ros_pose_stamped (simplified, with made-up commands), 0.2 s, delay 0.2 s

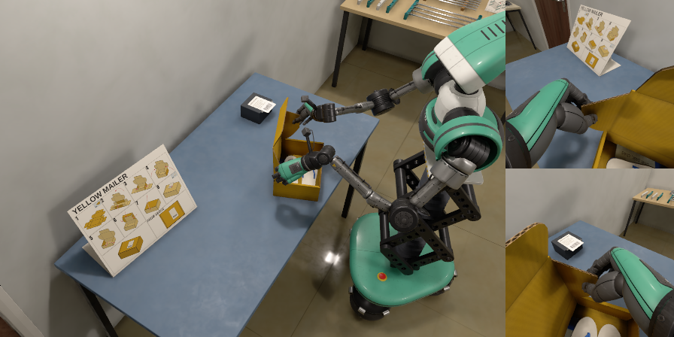R 581 -120 207, 60 -1 -80, -2 -100 0, 0, tips 15 38 124, 20 50 124, 6 51 126, -13 52 122, -27 49 110. L 617 172 205, 37 -48 -80, -78 -63 2, 0, tips 15 -38 124, 21 -49 125, 4 -52 124, -13 -54 122, -28 -49 109. Base. Camera 550 1300 1462, 10 -66 -74, -99 -15 0
right_pose: {position: {x: 0.5811, y: -0.1196, z: 0.2074}, orientation: {x: 0.949, y: -0.008, z: 0.314, w: 0.004}}
right_gripper: {position: 0.0000}
right_thumb: {thumb_x: 0.0149, thumb_y: 0.0382, thumb_z: 0.1238}
right_index: {index_x: 0.0199, index_y: 0.0502, index_z: 0.1240}
right_middle: {middle_x: 0.0056, middle_y: 0.0509, middle_z: 0.1255}
right_ring: {ring_x: -0.0129, ring_y: 0.0516, ring_z: 0.1219}
right_little: {little_x: -0.0271, little_y: 0.0488, little_z: 0.1097}
left_pose: {position: {x: 0.6171, y: 0.1722, z: 0.2053}, orientation: {x: 0.858, y: -0.404, z: 0.282, w: 0.145}}
left_gripper: {position: 0.0000}
left_thumb: {thumb_x: 0.0145, thumb_y: -0.0380, thumb_z: 0.1239}
left_index: {index_x: 0.0214, index_y: -0.0491, index_z: 0.1251}
left_middle: {middle_x: 0.0042, middle_y: -0.0520, middle_z: 0.1241}
left_ring: {ring_x: -0.0125, ring_y: -0.0537, ring_z: 0.1223}
left_little: {little_x: -0.0279, little_y: -0.0488, little_z: 0.1092}
base: {forward: 0.0000, left: 0.0000, turn_left: 0.000}

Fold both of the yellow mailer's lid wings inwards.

right_pose: {position: {x: 0.5823, y: -0.1091, z: 0.2058}, orientation: {x: 0.947, y: -0.085, z: 0.308, w: 0.032}}
right_thumb: {thumb_x: 0.0187, thumb_y: 0.0665, thumb_z: 0.1104}
right_index: {index_x: 0.0200, index_y: 0.0387, index_z: 0.1189}
right_middle: {middle_x: 0.0046, middle_y: 0.0409, middle_z: 0.1195}
right_ring: {ring_x: -0.0119, ring_y: 0.0464, ring_z: 0.1194}
right_little: {little_x: -0.0271, little_y: 0.0496, little_z: 0.1096}
left_pose: {position: {x: 0.6072, y: 0.1661, z: 0.2048}, orientation: {x: 0.866, y: -0.386, z: 0.285, w: 0.139}}
left_thumb: {thumb_x: 0.0189, thumb_y: -0.0664, thumb_z: 0.1105}
left_index: {index_x: 0.0191, index_y: -0.0332, index_z: 0.1173}
left_middle: {middle_x: 0.0046, middle_y: -0.0456, middle_z: 0.1205}
left_ring: {ring_x: -0.0118, ring_y: -0.0457, ring_z: 0.1192}
left_little: {little_x: -0.0278, little_y: -0.0488, little_z: 0.1092}
